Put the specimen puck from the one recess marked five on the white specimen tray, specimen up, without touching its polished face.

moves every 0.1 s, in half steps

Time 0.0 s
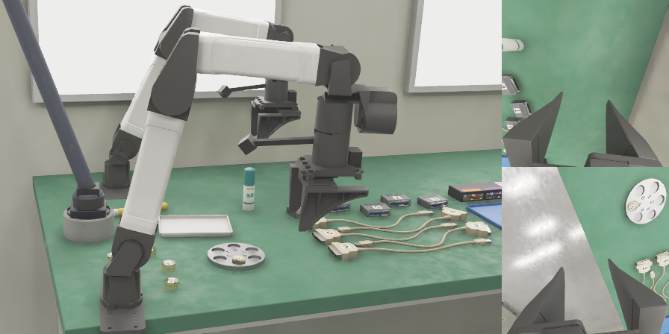C517 R523608529499600501482499598075 L508617688499600499482501598075

R500500500500500500471
R494504508
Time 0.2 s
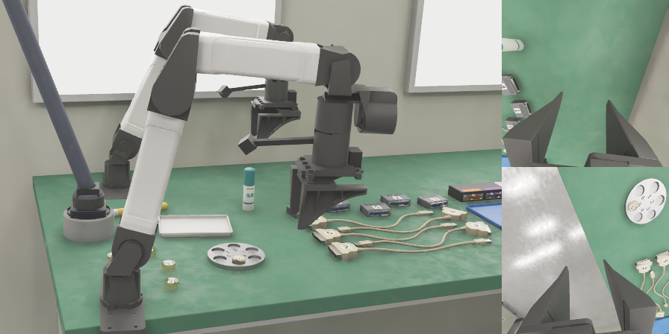C517 R523608529499600501482499598049 L508617688499600499482501598075

R482510523
R469520542
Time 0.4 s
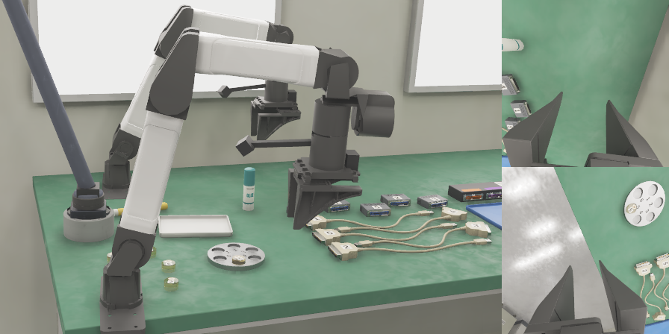C517 R521609531498600501483498598046 L508617688499600499482501598075

R460524560
R453530569
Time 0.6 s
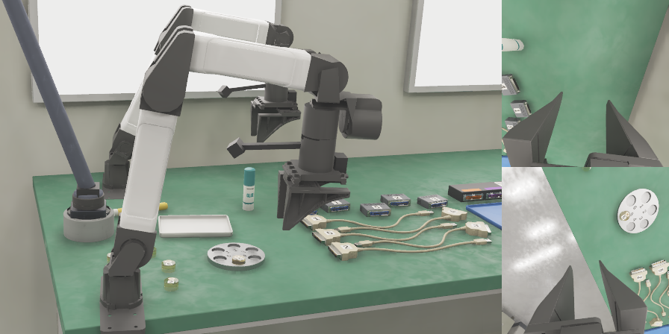C517 R516612538497600501482498598046 L508617688499600499482501598075

R449534575
R447538577498500496500
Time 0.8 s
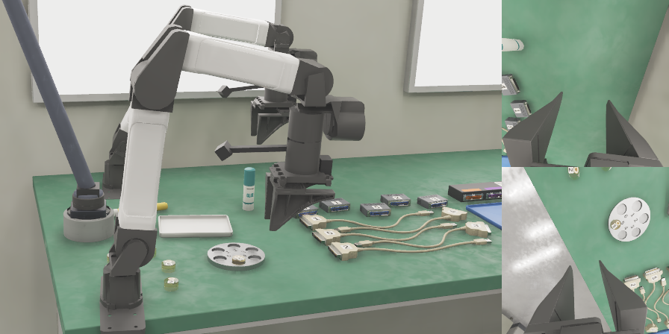C517 R511616545498600501482499598046 L508617688499600499482501598075

R447542577
R451548569
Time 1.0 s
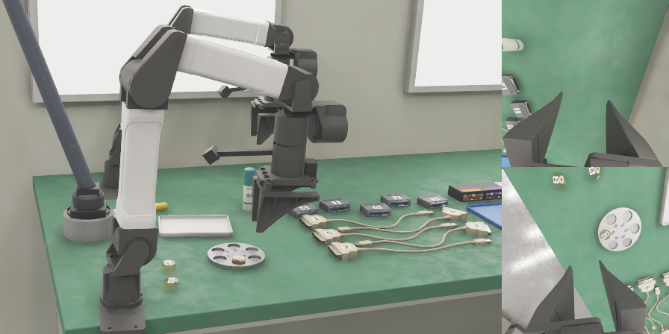C517 R506620553498600501482499598046 L508617688499600499482501598075

R454552559
R463548548498502496500
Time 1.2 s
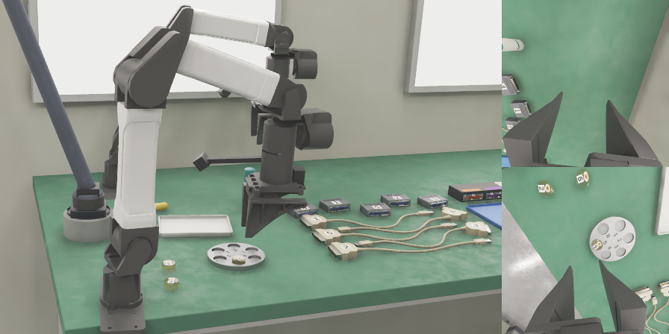C517 R502626558498600501482499598046 L508617688499600499482501598075

R474544536
R482534527
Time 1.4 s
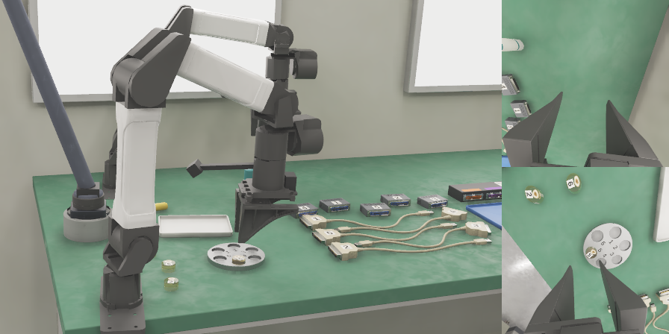C517 R500630562499600500482499598046 L508617688499600499482501598075

R487526519
R493518512
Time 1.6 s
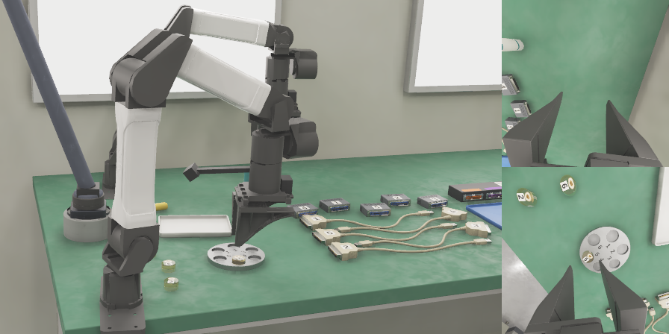C517 R498632564499600501482499598046 L508617688499600499482501598075

hold
hold
hold
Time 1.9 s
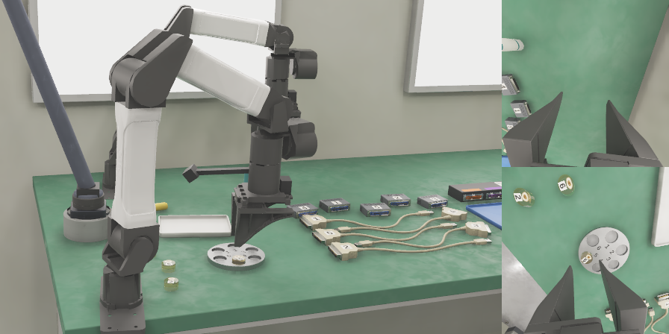C517 R498632564499600501482499598046 L508617688499600499482501598075

R502516498
R504528500
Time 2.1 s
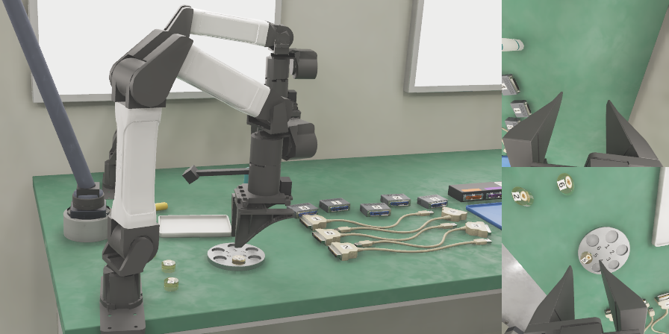C517 R499632564500600501482499598046 L508617688499600499482501598075

R504540500496500500500
R504546500494500500500
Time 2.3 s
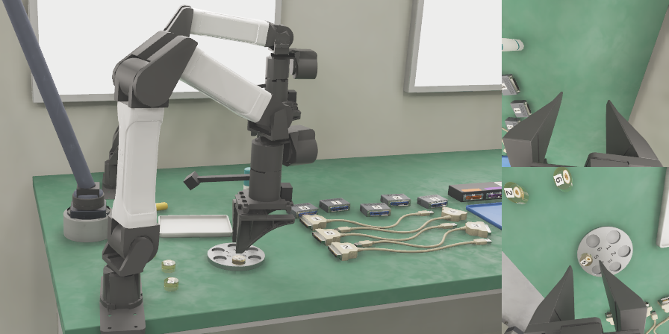C517 R499636564500600500482500598046 L508617688499600499482501598075

R502544500
R502536500
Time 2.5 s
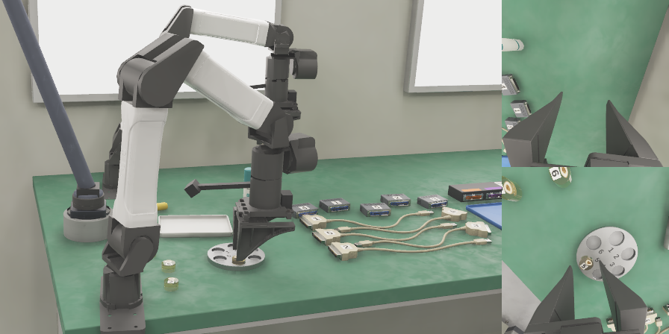C517 R500639564500600500482500598046 L508617688499600499482501598075

R500528500496502500500
R500520498
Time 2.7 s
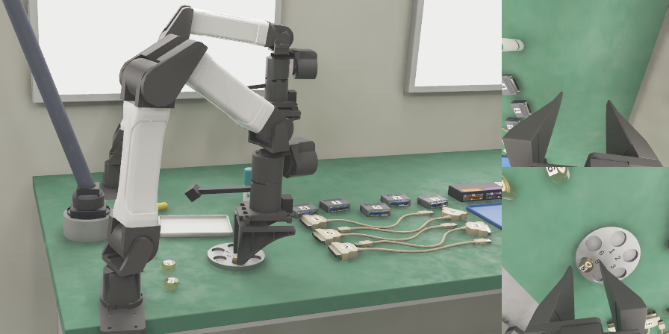C517 R500642565500600499482501598046 L508617688499600499482501598075

R500514498
hold
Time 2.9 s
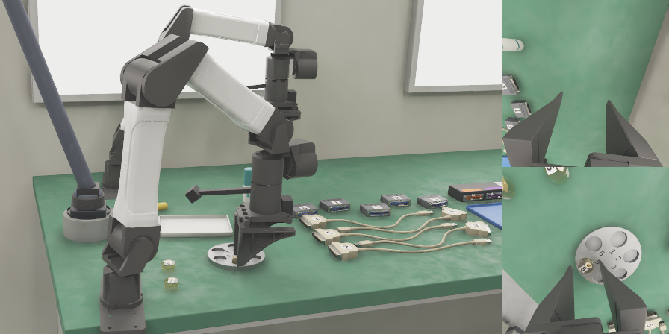C517 R500642565500600499483501598046 L508617688499600499482501598075

R498510498
hold
R498508498496500500460
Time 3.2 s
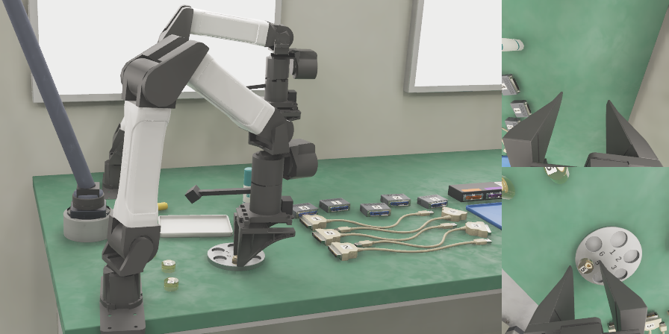C517 R500642565500600499482501598046 L508617688499600499482501598075

R498508498496500500460
R498508498498500500460
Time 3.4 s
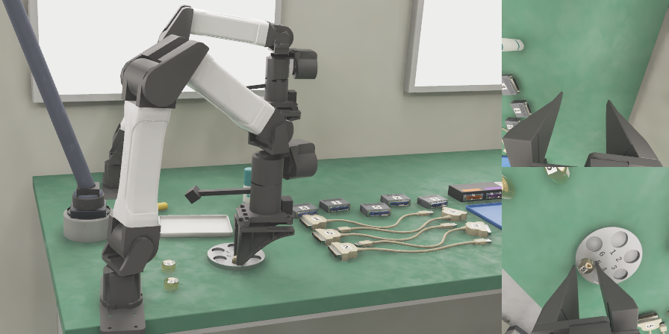C517 R500642565500600499482501598024 L508617688499600499482501598075

R500508498498500500476
R500506498
R500492500
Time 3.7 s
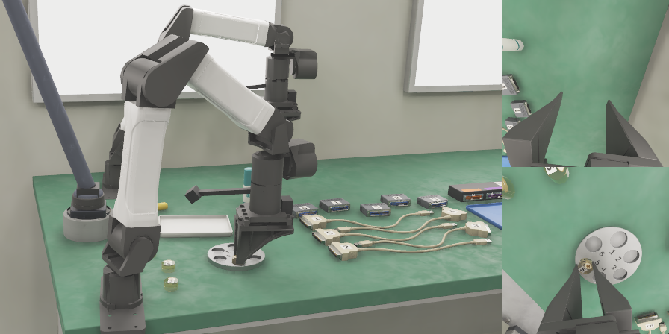C517 R500642565500600499482501598024 L508617688499600499482501598075

R504474500
R506460502
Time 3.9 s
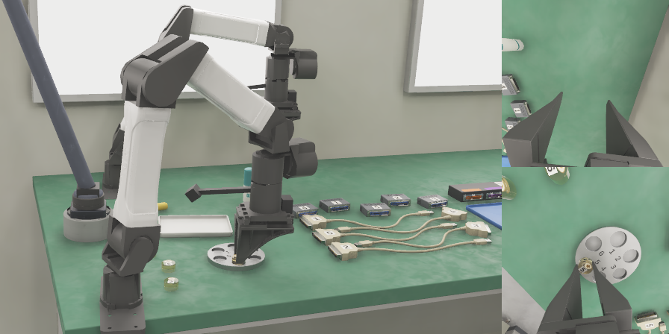C517 R500641564500600499482501598024 L508617688499600499482501598075

R504454504
R502454502
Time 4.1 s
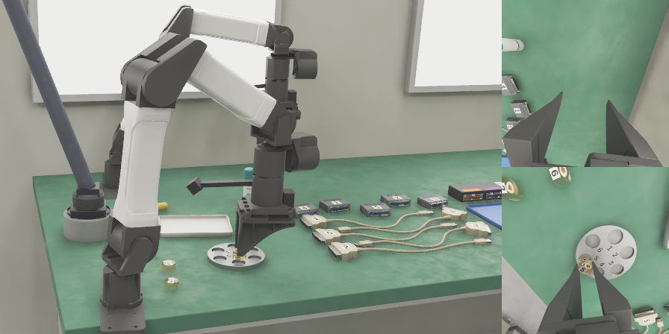C517 R500638565499600498482502598024 L508617688499600499482501598075

R502458502
R504470502
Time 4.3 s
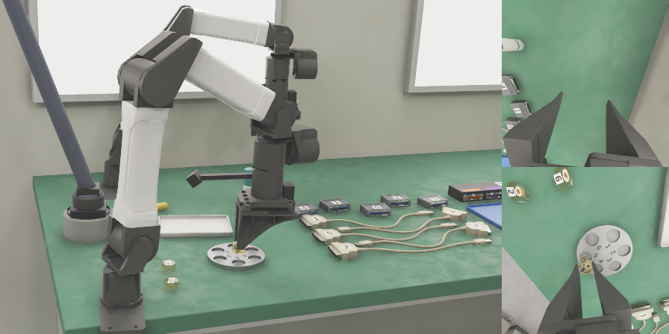C517 R500634565499600498482502598024 L508617688499600499482501598075

hold
hold
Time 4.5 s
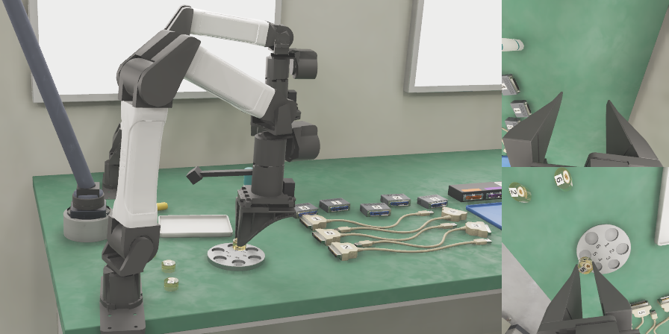C517 R500633565499600498482502598024 L508617688499600499482501598075

hold
R495484520500498496500
R485480539500492496500
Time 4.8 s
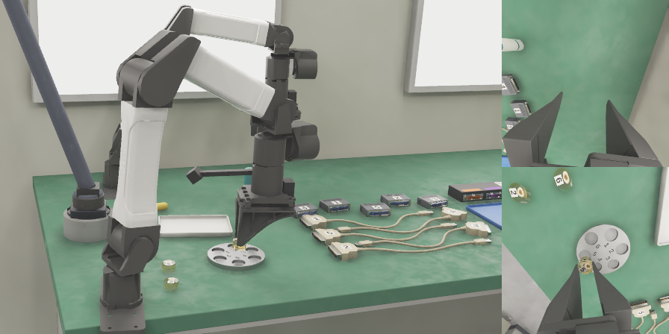C517 R499633566499600498482502598024 L508617688499600499482501598075

R474476562500488496500
R465476578498484498500
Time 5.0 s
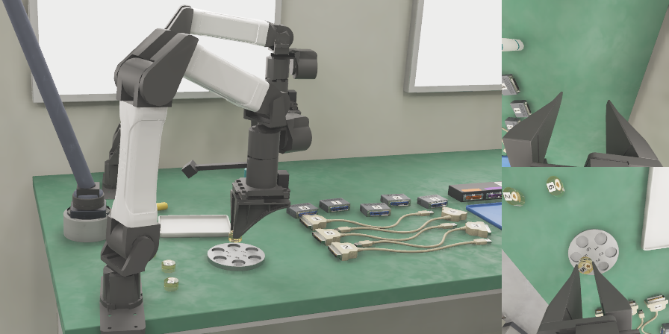C517 R497631572500600499477501597024 L508617688499600499482501598075

R458478590496482500500
R452484595496480500500
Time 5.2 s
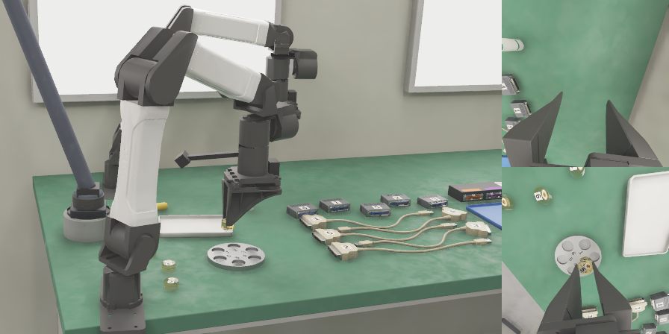C517 R494629578501600499473501596024 L508617688499600499482501598075

R448490595496480500500
R444494597496480500500
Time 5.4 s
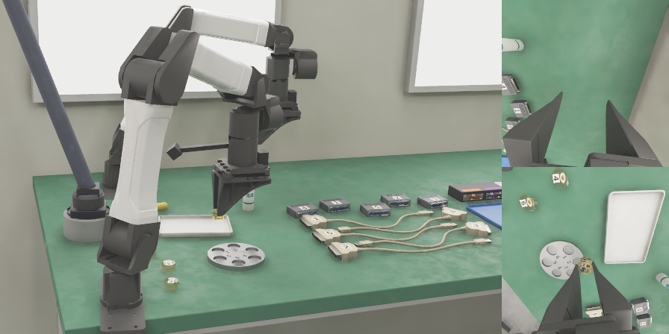C517 R488627590501600499464501593024 L508617688499600499482501598075

R450502591496482500500
R455512581498484500500
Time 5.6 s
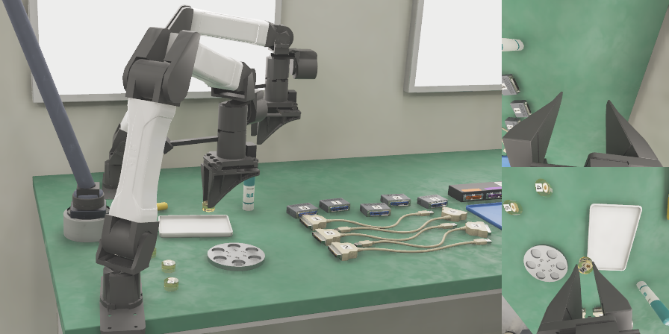C517 R484627597501600499460501591024 L508617688499600499482501598075

R466524560498486500500
R475532544496488500500
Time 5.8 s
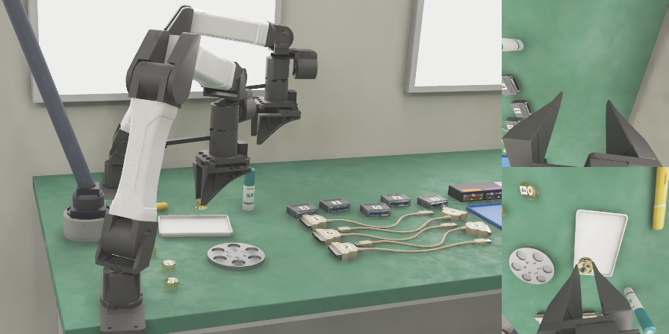C517 R479629606500600499453501588024 L508617688499600499482501598075

R486532531
R492526524500496498500
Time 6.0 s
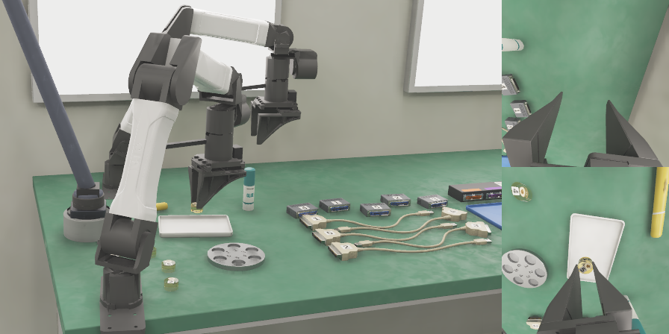C517 R477631607500600498451502587024 L508617688499600499482501598075

R499516516
hold
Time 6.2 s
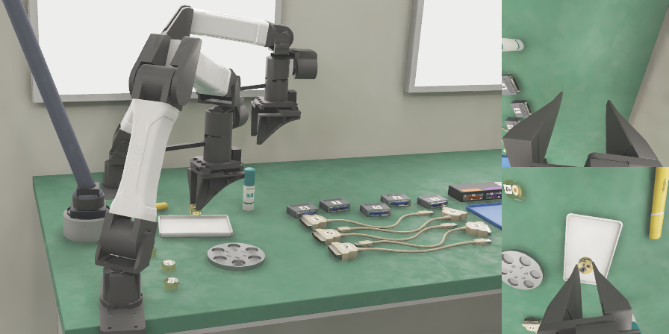C517 R477633609500600498450502587024 L508617688499600499482501598075

hold
hold
R500520504
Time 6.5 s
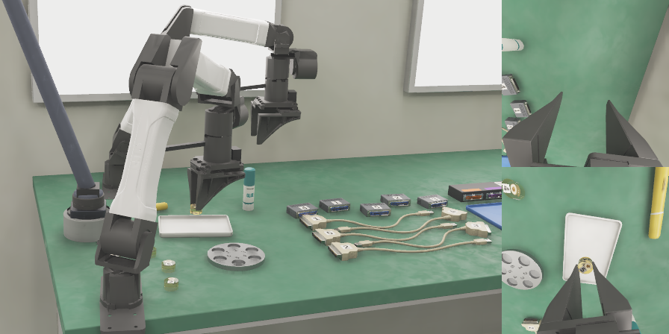C517 R477633609500600499450501587024 L508617688499600499482501598075

R500534502
R500542500
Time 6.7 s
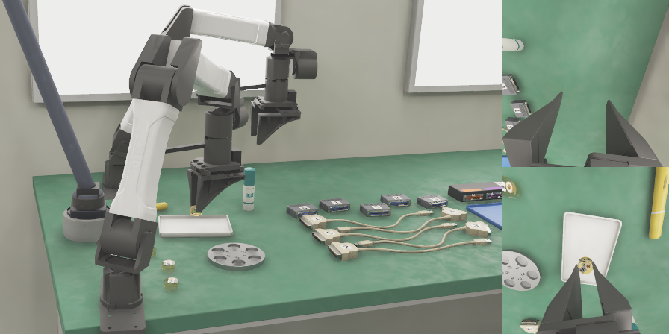C517 R477635610501600499450501587024 L508617688499600499482501598075

R498542496
R498538496
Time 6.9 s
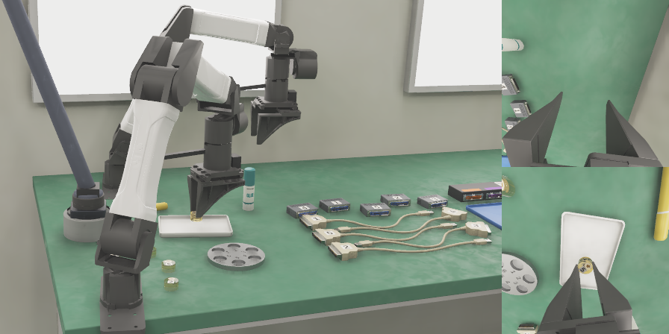C517 R477638610501600499450501587024 L508617688499600499482501598075

R498534496
R500528496
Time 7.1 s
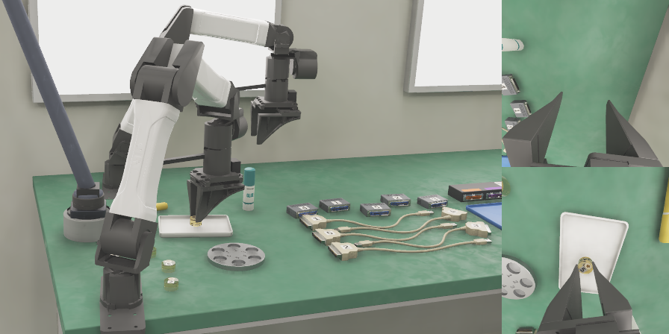C517 R477640610501600499450501587024 L508617688499600499482501598075

R500524496
hold
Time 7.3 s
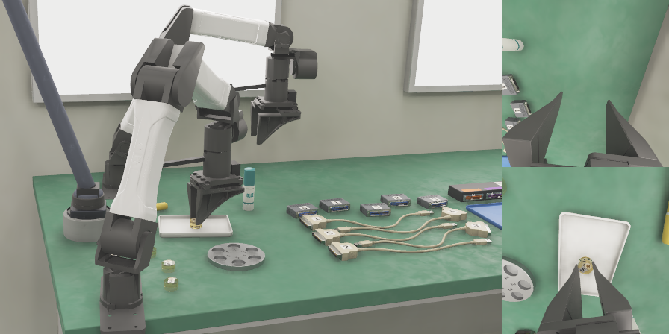C517 R477641610501600499450501587024 L508617688499600499482501598075

hold
hold
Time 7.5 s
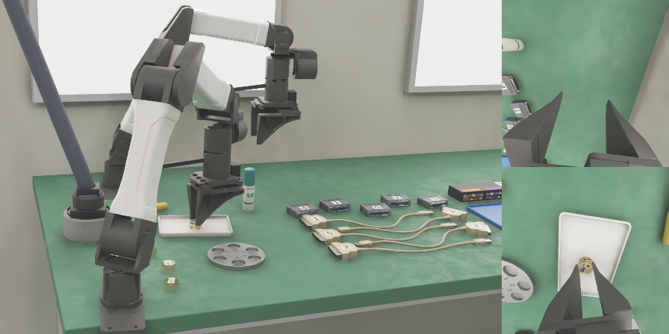C517 R477641610501600499450501587024 L508617688499600499482501598075

R500514496496498500526
hold
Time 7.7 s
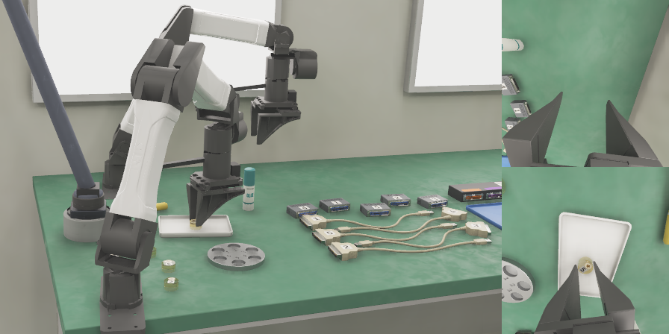C517 R476642609501600499450501587039 L508617688499600499482501598075

hold
hold
R500500498
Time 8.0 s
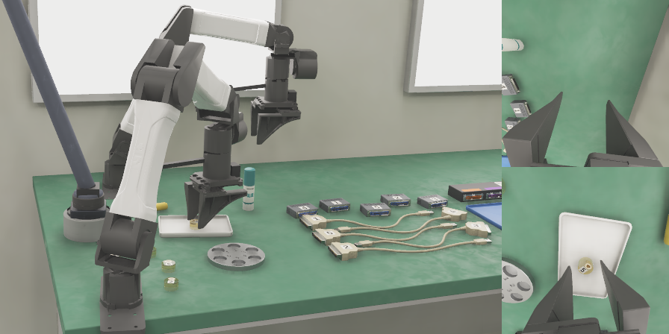C517 R477642609501600499450501587050 L508617688499600499482501598075

R500480498
R502452502498500498525
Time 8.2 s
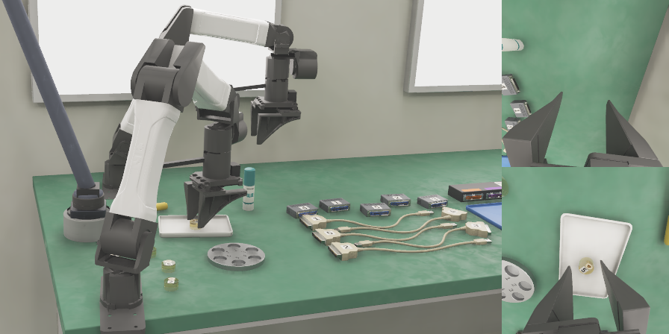C517 R476641609500600498450502587050 L508617688499600499482501598075

R502420506
R502404506
